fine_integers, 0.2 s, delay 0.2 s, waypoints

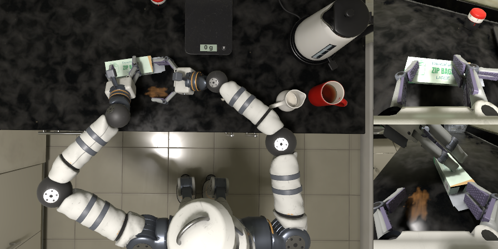R 552 211 24, 7 90 -42, 100 -8 0, 120. L 595 313 52, 76 8 -64, 21 -97 12, 75. Camera 385 110 959, 2 -2 -100, 1 -100 2
55171,21054,2419,-15944,-14670,-10151,11997,59526,31318,5160,28004,3742,13231,7521

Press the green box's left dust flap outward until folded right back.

55561,21257,3616,-15979,-14782,-10003,12000,59567,31347,4828,28046,3704,13282,7501
